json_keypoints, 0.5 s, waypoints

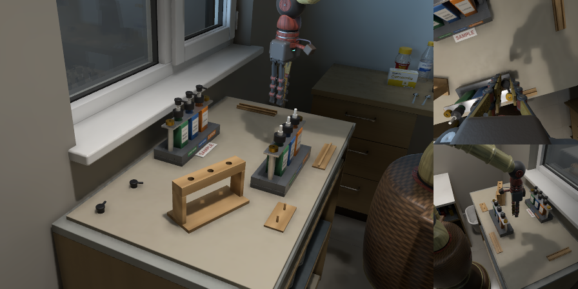R 524 125 195, 1 0 -100, 13 -99 0, 20. Base. Camera -242 1075 655, 66 -59 -47, -66 -75 3
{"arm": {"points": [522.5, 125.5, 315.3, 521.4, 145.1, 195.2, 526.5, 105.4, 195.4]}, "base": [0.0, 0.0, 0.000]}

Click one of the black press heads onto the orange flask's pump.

{"arm": {"points": [444.5, 149.1, 358.8, 443.4, 164.8, 238.7, 444.8, 132.7, 238.8]}, "base": [0.2, 0.3, 0.000]}
